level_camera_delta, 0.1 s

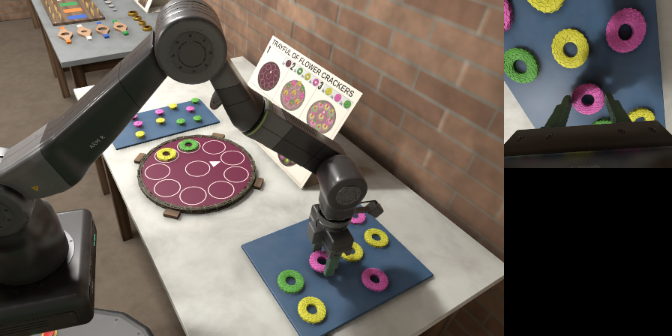R 189 704 555, 0 100 0, 26 0 -96, 57. Base. Camera 739, 3 63 77, 100 -4 0

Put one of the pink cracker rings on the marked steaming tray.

R481466514500500500498 B500500500
